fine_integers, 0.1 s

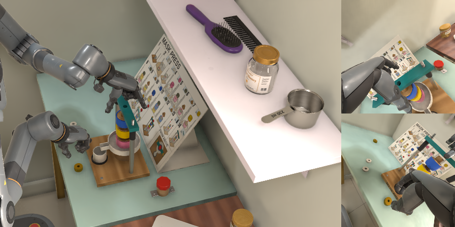R 309 -39 81, 0 0 -100, 91 42 0, 29, tips 16 24 123, 26 70 125, 6 69 124, -13 40 67. L 482 -30 231, 1 -2 -100, -100 -1 -1, 69, tips 17 12 122, 29 -104 124, 6 -44 76, -13 -40 67. Base. Camera 139 -1202 1350, 29 67 -68, 94 -32 8
30869,-3893,8075,-16881,-26453,16,2856,1638,2435,12332,2558,6954,12458,560,6927,12415,-1311,4033,6674,48212,-3049,23150,22335,-22062,345,6873,1676,1161,12226,2880,-10353,12435,560,-4371,7565,-1313,-4044,6652,0,0,0

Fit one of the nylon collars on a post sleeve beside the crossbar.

30765,-3910,8143,-16885,-26473,4,2865,1653,2499,12333,2592,6956,12457,560,6957,12413,-1336,4083,6635,48045,-1836,24838,22567,-21906,49,5285,1668,117,12375,2780,-9153,12435,560,-4400,7574,-1341,-3999,6699,-3,0,0
